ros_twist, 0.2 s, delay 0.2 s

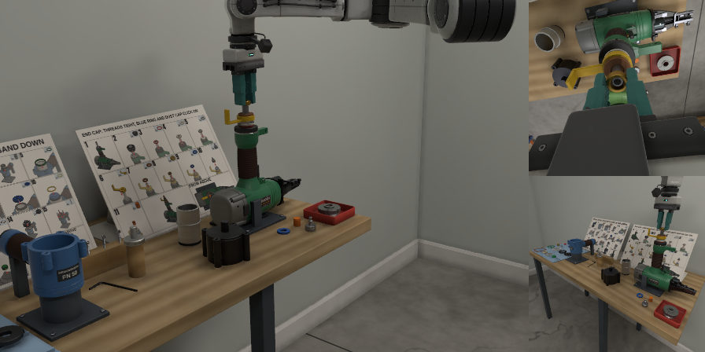R 905 91 317, 0 0 -100, 23 -97 0, 25. Camera -342 912 555, 79 -55 -28, -58 -81 -3

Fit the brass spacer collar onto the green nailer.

twist: {linear: {x: 0.000, y: 0.000, z: -0.043}, angular: {x: 0.00, y: 0.00, z: 0.00}}
gripper: {position: 0.000}
